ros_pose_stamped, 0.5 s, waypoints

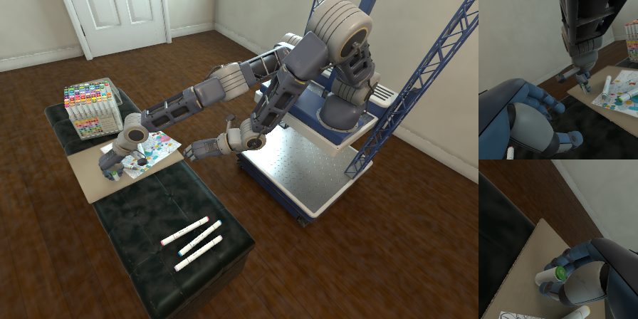R 955 -225 32, 0 -9 -100, 97 -23 2, 3, tips 13 29 105, 20 51 106, 5 40 102, -8 36 47. L 739 -59 152, 18 -54 -82, -94 16 -31, 19, tips 13 -17 104, 13 -62 106, 6 -36 62, -9 -34 55. Camera 1004 397 717, -49 -46 -74, -75 65 10
right_pose: {position: {x: 0.9553, y: -0.2252, z: 0.0316}, orientation: {x: 0.785, y: 0.618, z: -0.029, w: 0.037}}
right_gripper: {position: 0.0032}
right_thumb: {thumb_x: 0.0126, thumb_y: 0.0295, thumb_z: 0.1045}
right_index: {index_x: 0.0203, index_y: 0.0508, index_z: 0.1061}
right_middle: {middle_x: 0.0051, middle_y: 0.0399, middle_z: 0.1019}
right_ring: {ring_x: -0.0083, ring_y: 0.0362, ring_z: 0.0471}
left_pose: {position: {x: 0.7386, y: -0.0589, z: 0.1515}, orientation: {x: 0.585, y: -0.754, z: 0.282, w: 0.099}}
left_gripper: {position: 0.0193}
left_thumb: {thumb_x: 0.0128, thumb_y: -0.0171, thumb_z: 0.1043}
left_index: {index_x: 0.0128, index_y: -0.0616, index_z: 0.1056}
left_middle: {middle_x: 0.0057, middle_y: -0.0364, middle_z: 0.0621}
left_ring: {ring_x: -0.0086, ring_y: -0.0340, ring_z: 0.0550}

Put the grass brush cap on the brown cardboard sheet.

right_pose: {position: {x: 0.9557, y: -0.2257, z: 0.0206}, orientation: {x: 0.785, y: 0.617, z: -0.028, w: 0.038}}
right_gripper: {position: 0.0000}
right_thumb: {thumb_x: 0.0171, thumb_y: 0.0411, thumb_z: 0.1005}
right_index: {index_x: 0.0175, index_y: 0.0373, index_z: 0.1010}
right_middle: {middle_x: 0.0051, middle_y: 0.0400, middle_z: 0.1016}
right_ring: {ring_x: -0.0083, ring_y: 0.0355, ring_z: 0.0468}
left_pose: {position: {x: 0.7392, y: -0.0586, z: 0.1513}, orientation: {x: 0.584, y: -0.755, z: 0.281, w: 0.100}}
left_gripper: {position: 0.0192}
left_thumb: {thumb_x: 0.0128, thumb_y: -0.0172, thumb_z: 0.1043}
left_index: {index_x: 0.0128, index_y: -0.0614, index_z: 0.1056}
left_middle: {middle_x: 0.0057, middle_y: -0.0366, middle_z: 0.0615}
left_ring: {ring_x: -0.0087, ring_y: -0.0340, ring_z: 0.0547}
